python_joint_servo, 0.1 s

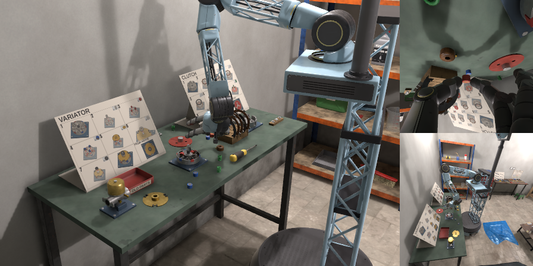R joints 4 74 32 128 66 -80 -73, 518 45 73, 38 -58 -72, 90 41 14, 16, tips 0 -21 175, 30 108 169, 0 18 177, -30 110 169. Torso joints 738. Camera -128 1570 832, 38 -82 -42, -91 -42 0
arm.servo_j([0.068, 1.300, 0.563, 2.236, 1.152, -1.398, -1.278])
arm.gripper.move(0.016)
arm.move_thumb(0.000, -0.021, 0.175)
arm.move_index(0.030, 0.108, 0.169)
arm.move_middle(0.000, 0.018, 0.177)
arm.move_ring(-0.030, 0.110, 0.169)
torso.move(0.738)

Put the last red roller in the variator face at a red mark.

arm.servo_j([0.011, 1.316, 0.613, 2.272, 1.114, -1.514, -0.952])
arm.gripper.move(0.001)
arm.move_thumb(0.000, -0.018, 0.175)
arm.move_index(0.030, 0.109, 0.169)
arm.move_middle(0.000, 0.015, 0.176)
arm.move_ring(-0.030, 0.111, 0.168)
